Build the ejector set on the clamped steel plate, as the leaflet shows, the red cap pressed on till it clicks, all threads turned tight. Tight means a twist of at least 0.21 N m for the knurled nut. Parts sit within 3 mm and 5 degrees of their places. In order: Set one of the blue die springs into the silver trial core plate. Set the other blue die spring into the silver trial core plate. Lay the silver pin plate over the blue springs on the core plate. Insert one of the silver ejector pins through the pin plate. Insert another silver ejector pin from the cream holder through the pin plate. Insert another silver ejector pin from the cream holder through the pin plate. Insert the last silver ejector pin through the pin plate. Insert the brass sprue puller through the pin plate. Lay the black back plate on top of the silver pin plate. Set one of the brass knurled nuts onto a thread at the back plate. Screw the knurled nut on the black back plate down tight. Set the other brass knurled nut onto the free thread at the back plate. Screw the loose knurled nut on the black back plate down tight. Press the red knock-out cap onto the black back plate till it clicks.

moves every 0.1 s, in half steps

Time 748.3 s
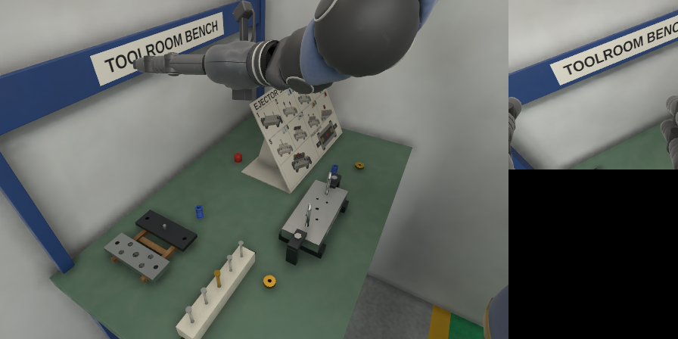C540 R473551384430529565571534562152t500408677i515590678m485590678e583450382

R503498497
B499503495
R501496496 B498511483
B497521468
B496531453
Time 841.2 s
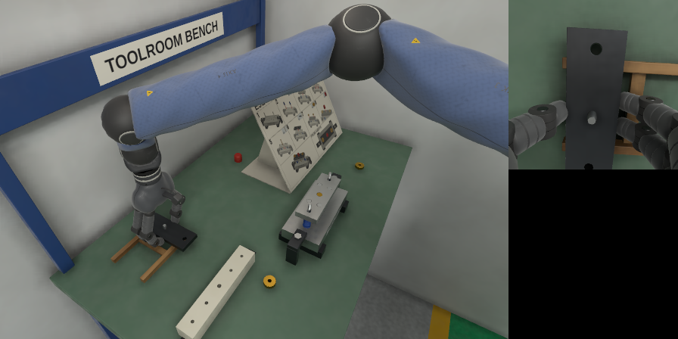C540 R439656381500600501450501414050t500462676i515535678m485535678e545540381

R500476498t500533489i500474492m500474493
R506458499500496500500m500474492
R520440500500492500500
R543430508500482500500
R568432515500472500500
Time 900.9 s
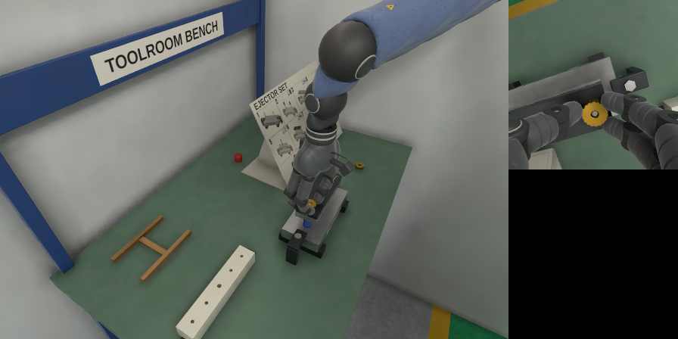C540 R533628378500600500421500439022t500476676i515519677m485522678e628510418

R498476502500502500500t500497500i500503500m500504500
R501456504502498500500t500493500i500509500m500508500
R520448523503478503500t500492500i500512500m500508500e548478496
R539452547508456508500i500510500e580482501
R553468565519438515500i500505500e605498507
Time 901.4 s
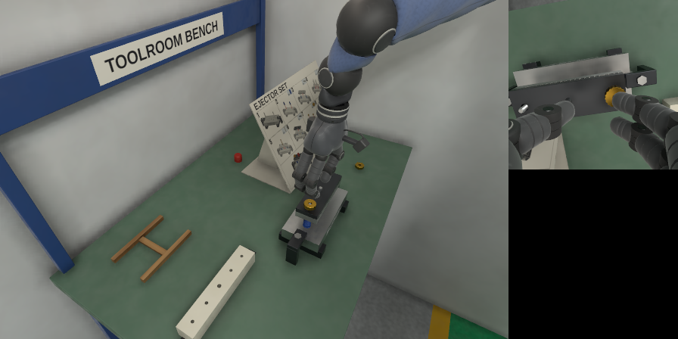C540 R538617387495600504437500423041t500468676i515531677m485531678e639506417

R558488572529428517500e616516511
R557500568538424514500i500500501e610528510
R552504563543424509500e603532508
R548504560547424502500
R546504559548424494500
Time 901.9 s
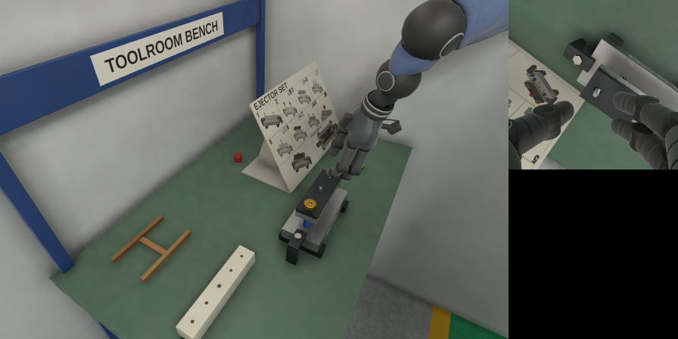C540 R552618406474592529503531405042t500467676i515531678m485532678e668512419

R545506557544428485500
R543504555538432478500e563536502
R540504552529436472500e556530498
R536504551521438468500e548530498
R536506551514440464500e541530501
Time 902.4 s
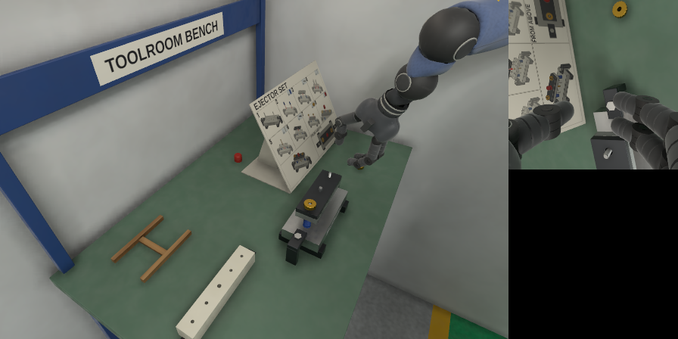C540 R564620423474589537565545439042t500467676i515531678m485532678e685521419

R536504551506442464500e533524499
R534506549500442463500e522520501
R534508549495442466500e518516500
R532510548489442467500e508510502
R534512551485442468500e495508505
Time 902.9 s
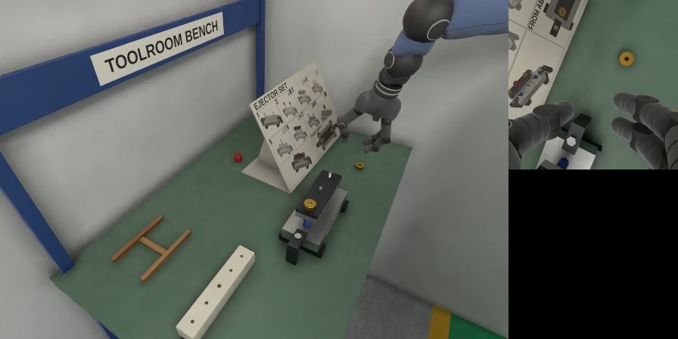C540 R574623437488597521598516485042t500467676i515531678m485532678e690525419

R533518552481440473500e491504504
R535524555478440479500
R537532553482440482500
R538548551487442487500
R532556542491454494500
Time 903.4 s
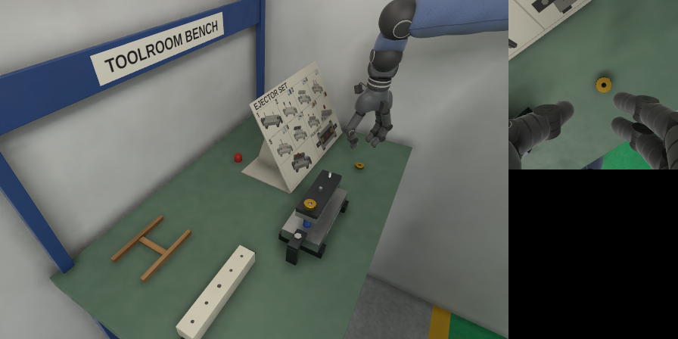C540 R584634452499600501592500539042t500467676i515531678m485532678e686527421

R518550522497476497500e496518507
R509534506e495510505
R500512498e497506503
hold
hold
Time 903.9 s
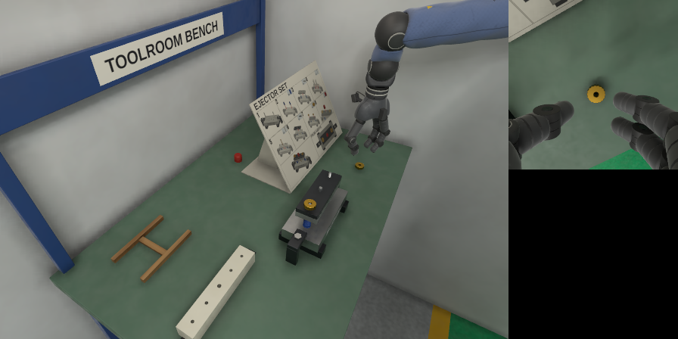C540 R585641454500600500590500545042t500467676i515531678m485532678e686529422

hold
R502518498
R504542499e500536510
R504560499e503552513
R504564499e499546512
